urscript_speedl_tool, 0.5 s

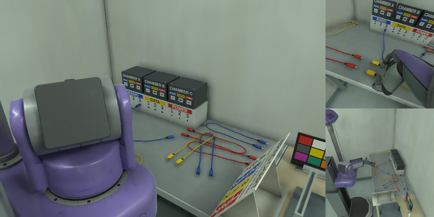R -311 627 941, -35 91 25, 64 4 77, 6, tips 17 30 104, 18 66 105, 7 37 86, -8 31 78, -18 32 70. Base. Camera 1423, -1 46 89, 100 2 0

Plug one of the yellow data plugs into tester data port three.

speedl(in_tool([-0.002, 0.007, 0.074, 0.03, -0.01, -0.07]), a=5)
rq_move(243)
set_thumb([0.000, 0.004, 0.000])
set_index([0.000, -0.003, 0.001])
set_middle([0.000, 0.000, 0.000])
set_ring([0.000, 0.000, 0.000])
set_little([0.000, 0.000, 0.000])
set_base([0.000, 0.000, 0.000])
